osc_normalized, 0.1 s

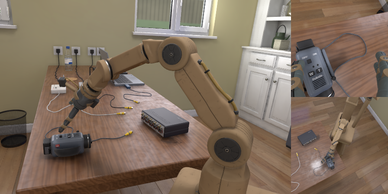R 558 -30 118, 67 0 -74, 37 -86 33, 106, tips 0 -63 122, 10 62 123, -10 62 123. Camera 63 483 402, 38 -88 -30, -91 -41 6

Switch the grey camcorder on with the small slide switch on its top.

[0.012, -0.005, -0.034, 0.000, 0.000, 0.000, -1.00, 0.000, 0.000, 0.000, 0.000, 0.000, 0.000, 0.000, 0.000, 0.000]
